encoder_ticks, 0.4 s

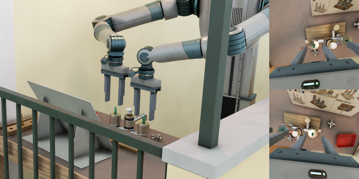R joints 58 56 -72 107 -110 87 -121, 550 -353 166, 0 -1 -100, -18 -98 1, 68. L joints 75 -10 -100 65 -100 77 -113, 577 -182 139, -1 0 -100, -18 -98 0, 68. Torso joints 896. Base. Camera 2035 572 701, -84 -47 -26, -49 87 4
2704,2688,1234,3265,797,3033,669,68,2906,1934,908,2786,913,2925,762,68,896,0,0,2048

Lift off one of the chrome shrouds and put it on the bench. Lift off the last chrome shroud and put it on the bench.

2648,2658,1209,3216,745,2969,663,68,2861,1919,883,2733,888,2885,738,68,896,0,0,2048
